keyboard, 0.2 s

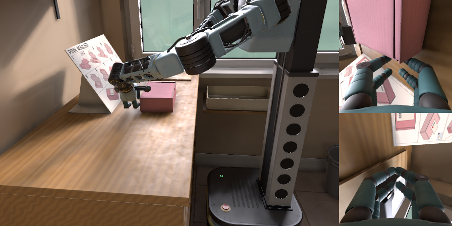R -66 348 1419, -82 54 20, -53 -84 13, 0, tips 19 -6 131, 19 6 131, -19 7 131, -19 -7 131. L -161 400 1020, 8 70 71, -7 71 -70, 14, tips 19 15 131, 19 -15 131, -19 -15 131, -19 15 131. Base. Camera 1181, -1 41 91, 100 3 0

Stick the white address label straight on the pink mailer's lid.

L> x1
